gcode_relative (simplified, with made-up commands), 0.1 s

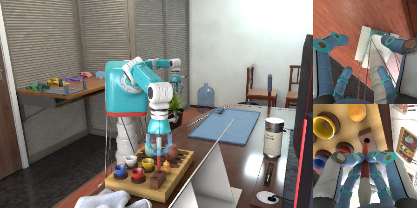R 51 -865 150, -6 -4 -100, -18 -98 5, 7, tips 0 -10 122, 11 0 121, 0 10 121, -10 0 122. L 403 223 108, 0 1 -100, 86 -51 0, 68, tips 0 41 123, 41 0 123, 0 -41 123, -41 0 123. Base. Camera -110 -1718 564, 18 95 -26, 98 -19 -3

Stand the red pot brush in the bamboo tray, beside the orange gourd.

T1 G91 G1 X0.7 Y-1.1 Z-2.3 A0.0 B0.0 C0.0 S0.0
T2 G91 G1 X0.0 Y0.0 Z0.0 A0.0 B0.0 C0.0 S68.3
